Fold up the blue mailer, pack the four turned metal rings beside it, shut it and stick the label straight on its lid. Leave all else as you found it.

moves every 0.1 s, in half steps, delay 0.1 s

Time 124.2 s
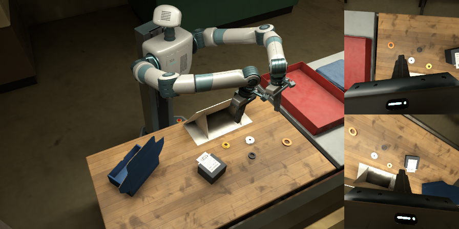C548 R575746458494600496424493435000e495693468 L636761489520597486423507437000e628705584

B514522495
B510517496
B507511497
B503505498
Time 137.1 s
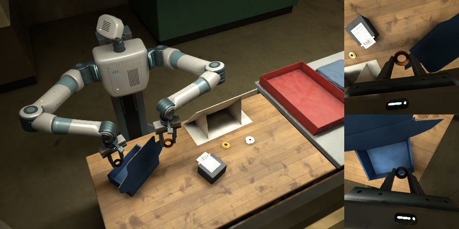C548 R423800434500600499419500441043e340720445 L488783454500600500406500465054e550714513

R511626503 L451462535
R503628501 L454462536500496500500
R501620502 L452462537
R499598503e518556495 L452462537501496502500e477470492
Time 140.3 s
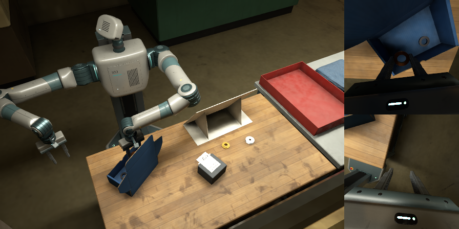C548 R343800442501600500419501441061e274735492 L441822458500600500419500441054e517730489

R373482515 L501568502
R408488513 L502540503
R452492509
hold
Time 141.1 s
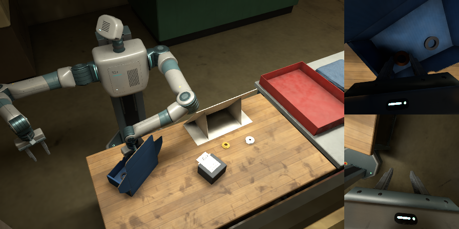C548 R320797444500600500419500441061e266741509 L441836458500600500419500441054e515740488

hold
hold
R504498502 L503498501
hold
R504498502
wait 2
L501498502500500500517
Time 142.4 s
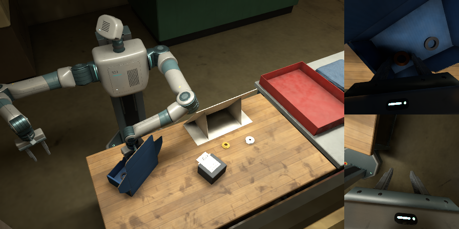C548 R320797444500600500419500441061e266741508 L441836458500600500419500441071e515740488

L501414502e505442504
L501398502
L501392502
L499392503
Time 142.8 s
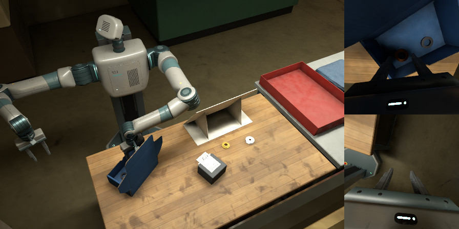C548 R320797444500600500419500441061e266741508 L441825458500600500419500441071e517732488

L511404524
L529426559
L548446592e560452537
L558458610
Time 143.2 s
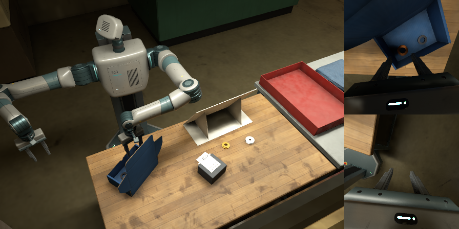C548 R320797444500600500419500441061e266741508 L442809461500600500419500441071e520722491

L563458607
L567456593
L574450566
L584446538
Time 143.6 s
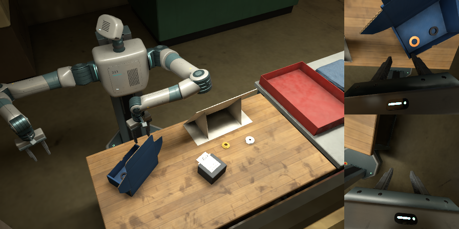C548 R320797444500600500419500441061e266741508 L453801478500600499419499441071e533715500

L593440509
L601436487
L605432470
L606428463
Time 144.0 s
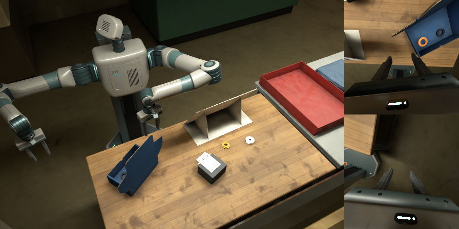C548 R320797444500600500419500441061e266741508 L467792481500600500419499441071e546710511

L607428462e549478562
L607428462e542478557
L606434463
L602440461
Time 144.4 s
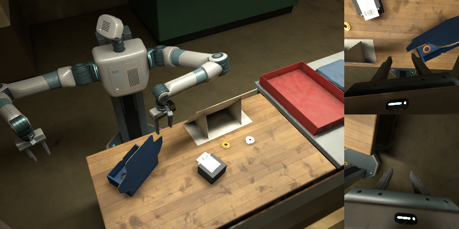C548 R320797444500600500419500441061e266741508 L485780474499600500419499441071e556707522

L590458460
L575480458
L555510455
L535540452
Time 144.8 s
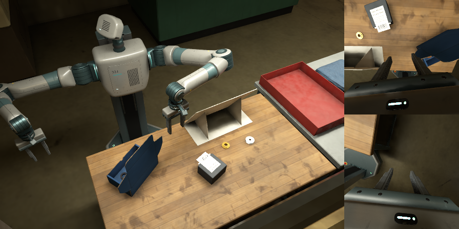C548 R320797444500600500419500441061e266741508 L501772467499600500419499441071e561707528

L516568452
L499592450e482546457
L489608449e476552449
L484616447e471558445
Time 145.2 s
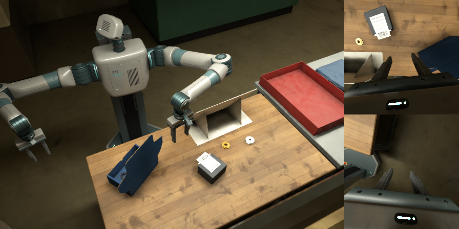C548 R320797444500600500419500441061e266741508 L505782459500600501419500441071e560713524

L482618448e469564446
L482620448e469568449
L487598457
L492558474
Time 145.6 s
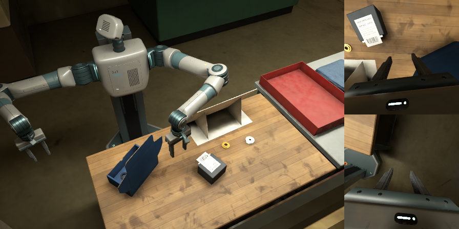C548 R320797444500600500419500441061e266741508 L502802449500600501419500441071e555723515

L497522490
hold
hold
hold
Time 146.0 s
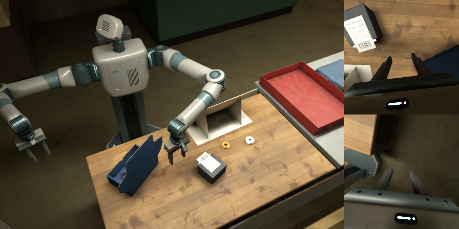C548 R320797444500600500419500441061e266741508 L501810446500600500419500441071e552727512

hold
B500504501
B501512502
B502521504
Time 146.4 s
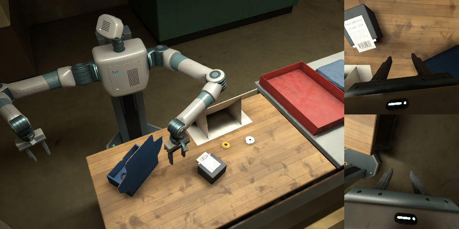C548 R321797444500600500419500441061e266741508 L501810446500600500419500441071e553727512

B503530506
B504538508
B505546510
B505552511
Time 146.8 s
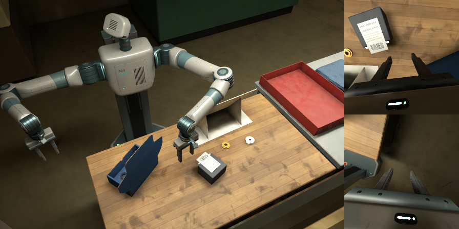C548 R335797446500600500420500440061e279741509 L515810450500600500420500440071e566727518

B505557512
B505561513
B506566515
B506569515
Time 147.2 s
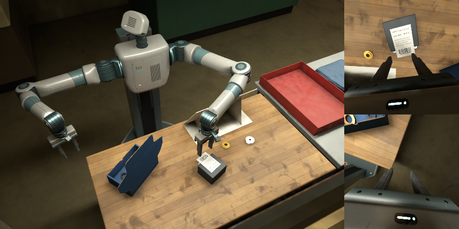C548 R363797449500600500422500437061e305741510 L543810460500600500422500437071e591727529

B506571515
B506571515
B506570515
B506569515
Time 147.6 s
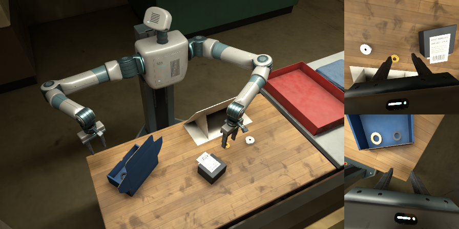C548 R399797455500600500425500434061e338741513 L578810474500600500425500434071e623727545

B506566515
B506563514
B506558512
B505552511
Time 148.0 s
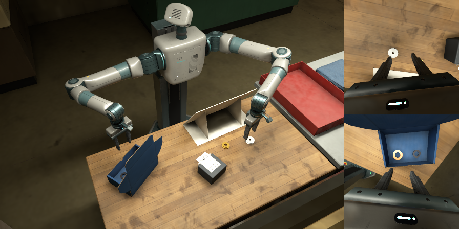C548 R432797462500600500428500430061e368741518 L610810489500600500428500430071e652727561

B504545510
B503538509
B503531506
B502522505
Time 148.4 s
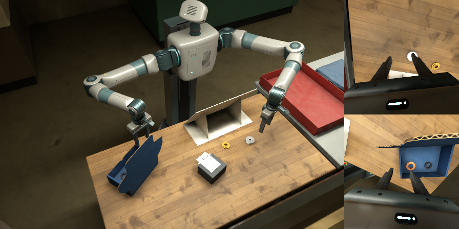C548 R455797468499600500430500428061e390741521 L632810500500600500430500428071e672727574

B501513503
B501505501
hold
hold
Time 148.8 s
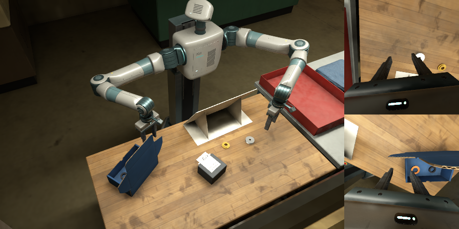C548 R463796470499600500431499428061e397741523 L640810503500600500431500428071e678727578

hold
hold
R507490508500504500500 L499500503498506501503
R522462527499520498500 L482506496495532503500
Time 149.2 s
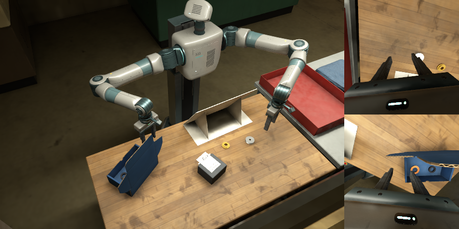C548 R462797469500600500431500428061e397741523 L639810503500600500431500428071e678727578

R542430550500538496503 L462514489489560504503
R557404569502552495500 L449520487484582504500
R565398574502556495500 L445524488481592504500e499528494
R571408568503558494500 L444524486480594502500e499528494
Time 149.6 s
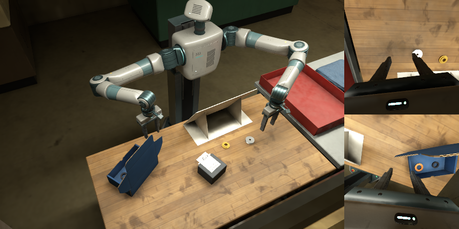C548 R468788475502600499419501441064e397739522 L634812501497600495414495450075e678730577

R577422555503558494500 L441522485479594500500e494524490
R586448534505560493500 L441522485478594498500e494526490
R596472515505560493503 L443522484477594497503e495528491
R607498490505560493500 L443522484475592496500e495528491
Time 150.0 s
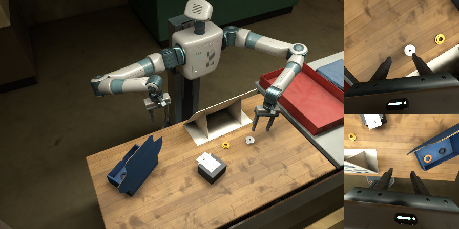C548 R480774485505600499404505472064e402734515 L624816499492599487400492504075e678734576

R614520474505558493500 L445522485476586495500
R621538461505558493500 L461516492482562496500
R624546455505558493500e587468426 L479506496
R625550452505560493500
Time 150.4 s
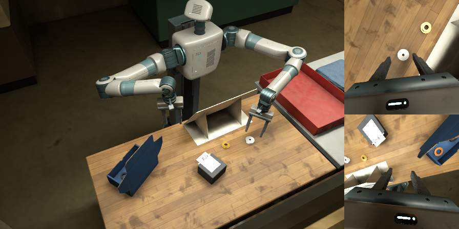C548 R499776481508600500401508506067e413728503 L615820496486597480415499552078e677738575

R624550450505560493503 L499498503497502499500
R624552450504558491500
R624552448504558491500
R624552448507558492500
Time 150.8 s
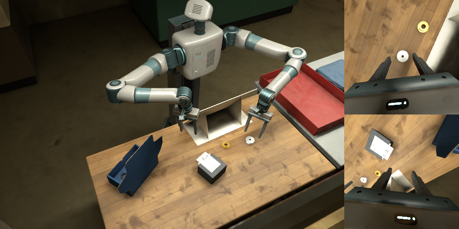C548 R520785472512599500409511541070e429724491 L614820496486597478417500556078e677739575

R625550449507558492500e609502445
R623552453507558492500e606506451
R619552462507558492500e603510458
R611552481507558492500e595516465
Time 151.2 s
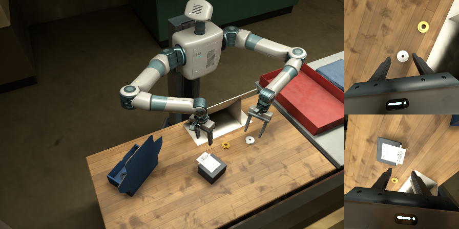C548 R541794463516599500429511569070e447724481 L614820496486597478417500556078e677739575

R603554503508558491503e587520471
R592558533509558492500
R582560559509558492500
R573560585511558491500
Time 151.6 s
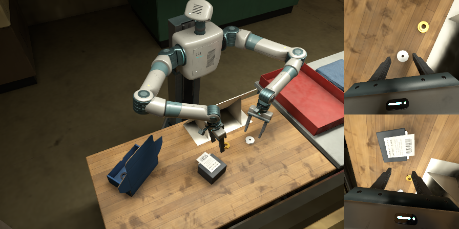C548 R559804462520598500457509590073e462727476 L614820496486597478417500556078e677739575

R567560602511558491500
R563560611511558491500
R560558609512556493500
R542542578510540494500e553526493
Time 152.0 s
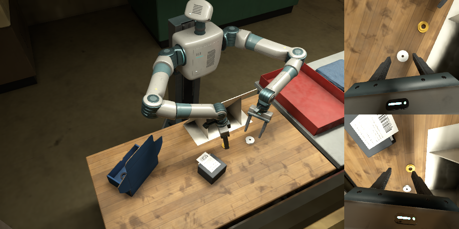C548 R571814478523597498489504599073e472732473 L614820496486597478417500556078e677739575

hold
R505504513
hold
hold
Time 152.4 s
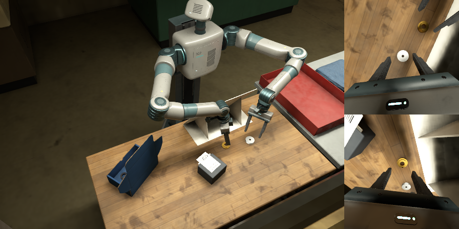C548 R576820487525597498507500600073e478735472 L615820496486597478417500556078e677738575

hold
hold
hold
R498498501
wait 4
Re507482501
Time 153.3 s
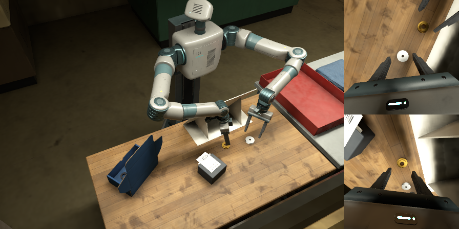C548 R576820487526597498507500600073e478735472 L614820496486597478417500556078e677738575

Re513460502
R501498502e523446503
Re521442504
hold
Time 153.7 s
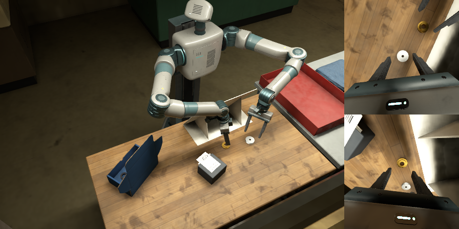C548 R576820487526597498507500600073e479730473 L614820496486597478417500556078e677739575

hold
hold
hold
R498540501498500501500 L493538499
R497578499e519548494 L487576498
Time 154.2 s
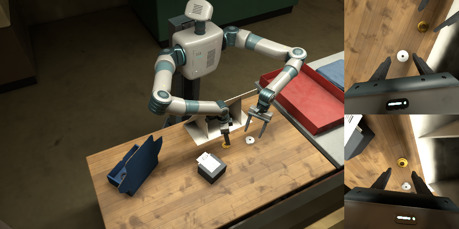C548 R576820487526597499507500600073e481725473 L614820496486597478417500556078e677739575

R497596499e521560493 L487596498
R499580498499500498500e516552496 L492580498
R498548501e505532497 L497548499500500500500
L498520504
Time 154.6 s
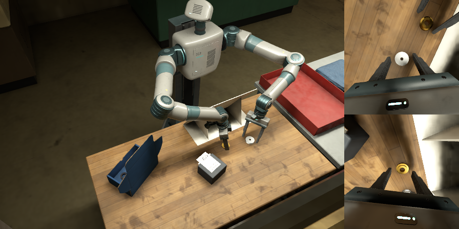C548 R576833486525597498507500600073e483732472 L613833495486597479417500556078e675747573

R499502503
hold
hold
R498500501500500500460 L500498500500500500460
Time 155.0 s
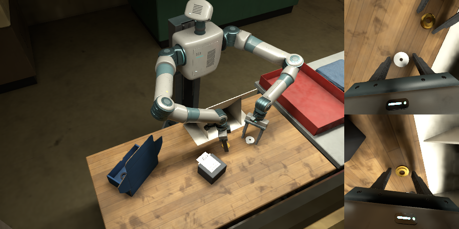C548 R576836487526597498507501600073e483734472 L613836495485597479417500556078e675748573

R499498503500500500460 L500498500500500500460
R499498503500500500460 L499498503500500500460
R499498503500500500490 L499498503500500500490
R501482502500500500490 L499482503500500500490
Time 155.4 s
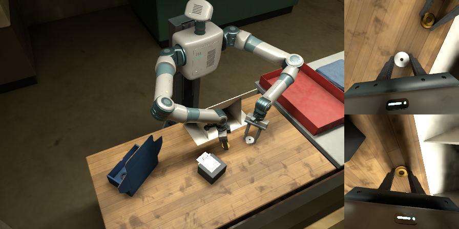C548 R576836487526597498507500600047e483734472 L613836495485597479417500556052e675748572

R501454502500500500490 L499454503500500500490
R501426502 L500426500
R499412503 L499410503e505446502
R498424504e497454506 L499424503
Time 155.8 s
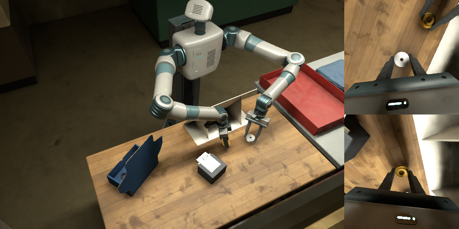C548 R576829486526597498507500600047e482731472 L613829495485597479417500556052e676745573

R499452503e498468504 L499452503
Re505486502
hold
hold
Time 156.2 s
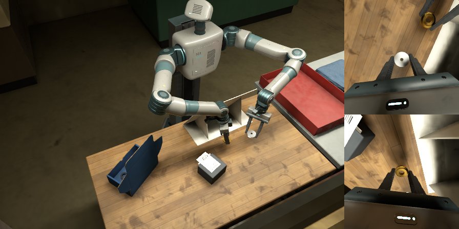C548 R576821486526597498507500600047e481725473 L613821495486597479417500556052e676739573

hold
R505454485 L521464493
R512412472 L545430482
R514374476 L564402471
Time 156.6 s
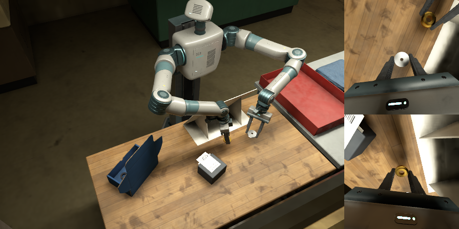C548 R577818485526597498507500600047e481724473 L614819494486597479417500556052e676738573

R510362494e495428516 L567398471
R507358508e495424519 L567398469
R503354510e494424522 L567398469
R499356507e490432522 L567398469
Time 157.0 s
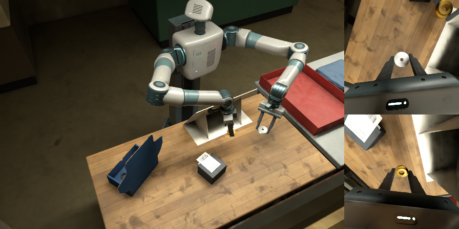C548 R578795483526597498507500600047e478712476 L626802489485597479417499556052e678731576

R498354504e491436524 L566398470
R494354501e489438525 L566398470
R494362501 L567398469
R494402501 L567398469
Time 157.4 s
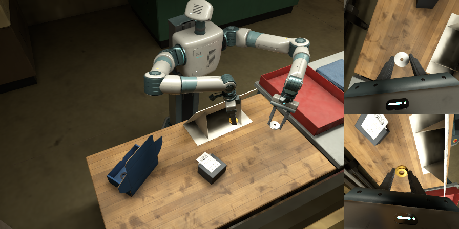C548 R578771483526597498507500600047e476701480 L637785483485597479417499556052e677723577

R497448502 L566398470
L566398470e471458477
L564402471e467458475
L545430482e474470478
